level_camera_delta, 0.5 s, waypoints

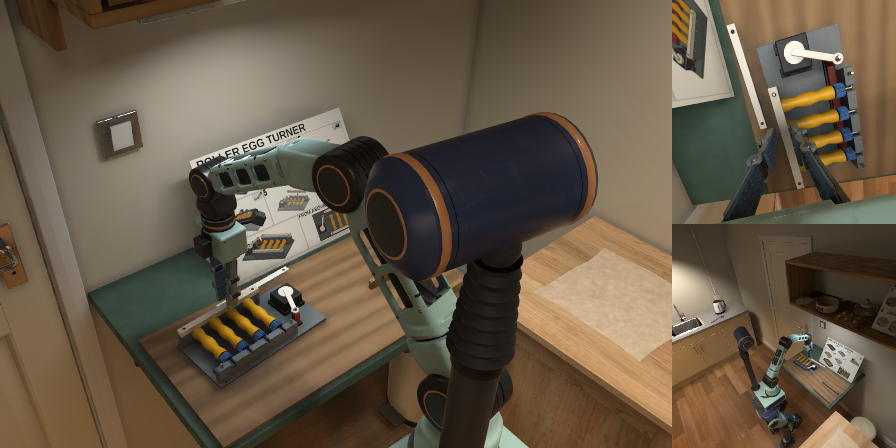R -215 941 1045, 0 100 0, 69 0 -72, 24. Camera 1030, 0 59 81, 100 -1 0

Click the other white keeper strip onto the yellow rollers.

R530487573500500500503
